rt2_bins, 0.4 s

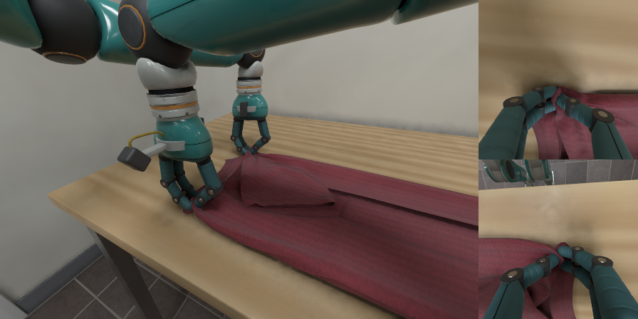R 357 204 15, 2 -5 -100, -1 100 -5, 0, tips 0 -6 141, 12 8 144, -12 8 144. L 581 195 16, -1 -6 -100, 1 -100 6, 0, tips 0 5 141, 12 -9 145, -12 -7 143. Base. Head 26 29. Camera 187 40 218, 79 38 -48, 43 -90 0

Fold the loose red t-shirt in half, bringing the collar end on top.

0 129 127 132 128 128 128 255 128 128 128 128 128 128 128 127 128 128 127 132 128 128 128 255 128 127 128 128 129 127 128 129 128 128 128 128 128 128
